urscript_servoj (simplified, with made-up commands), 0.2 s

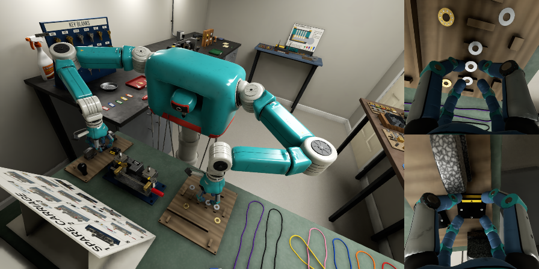R joints 71 68 -84 123 -100 73 34, 368 -264 23, 0 0 -100, -80 -60 0, 40, tips 0 -27 123, 27 0 124, 0 27 124, -26 0 124. L joints 59 69 -62 124 -98 86 -56, 371 275 59, 0 0 -100, -53 -85 0, 30, tips 0 22 123, 21 0 123, 0 -21 123, -21 0 123. Torso joints 499. Base. Camera 750 343 661, -73 -26 -64, -43 89 14
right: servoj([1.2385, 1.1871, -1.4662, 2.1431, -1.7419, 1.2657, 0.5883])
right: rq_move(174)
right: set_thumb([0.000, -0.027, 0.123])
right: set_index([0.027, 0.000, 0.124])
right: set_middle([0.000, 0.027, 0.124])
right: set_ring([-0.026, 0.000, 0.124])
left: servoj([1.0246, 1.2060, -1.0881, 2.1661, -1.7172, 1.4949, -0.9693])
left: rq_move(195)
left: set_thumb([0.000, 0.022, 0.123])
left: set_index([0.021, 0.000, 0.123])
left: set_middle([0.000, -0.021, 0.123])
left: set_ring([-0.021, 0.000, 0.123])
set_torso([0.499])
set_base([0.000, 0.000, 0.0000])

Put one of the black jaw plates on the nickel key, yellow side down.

right: rq_move(204)
right: set_thumb([0.000, -0.023, 0.121])
right: set_index([0.019, 0.000, 0.121])
right: set_middle([0.000, 0.020, 0.121])
right: set_ring([-0.018, 0.000, 0.121])
left: set_thumb([0.000, 0.021, 0.123])
left: set_ring([-0.020, 0.000, 0.122])
set_base([0.000, 0.000, 0.0003])
